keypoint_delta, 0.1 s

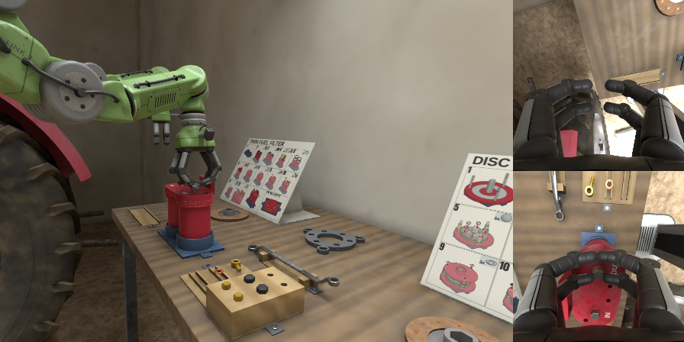R -142 147 741, 8 99 -11, -79 0 -61, 0, tips 18 -8 130, 18 5 130, -18 13 131, -18 -14 131. L -367 77 1182, 0 100 0, 33 0 -94, 15, tips 19 15 131, 18 -16 131, -18 -15 131, -18 16 131. Base. Camera 1109, 0 14 99, 100 -2 0

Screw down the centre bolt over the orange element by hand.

R499501500488499484480499503t500502499i500498499m500496498r500503499 L500500500501500496498500505t500500500i500500500m500501500r500500500 B500500500
